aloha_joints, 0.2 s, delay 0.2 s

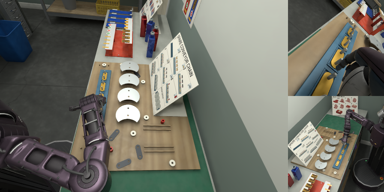R joints 116 75 -118 137 79 -50 24, 387 -174 882, -2 0 -100, 75 66 -1, 43, tips 13 1 105, 13 77 105, 5 37 62, -8 35 53, -18 33 48. Torso joints 543. Base. Camera 177 -561 1527, 53 32 -78, 63 -77 11
[2.032, 1.310, -2.056, 2.384, 1.379, -0.871, 0.427, 0.54, 0.013, 0.001, 0.105, 0.013, 0.077, 0.105, 0.005, 0.037, 0.062, -0.008, 0.035, 0.053, -0.018, 0.033, 0.048, 0.543, 0.000, 0.000, 0.000]

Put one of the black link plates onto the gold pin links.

[2.092, 1.310, -1.998, 2.372, 1.494, -0.938, 0.393, 0.54, 0.013, 0.001, 0.105, 0.013, 0.078, 0.105, 0.005, 0.037, 0.062, -0.008, 0.034, 0.055, -0.017, 0.032, 0.050, 0.543, 0.000, 0.000, 0.000]
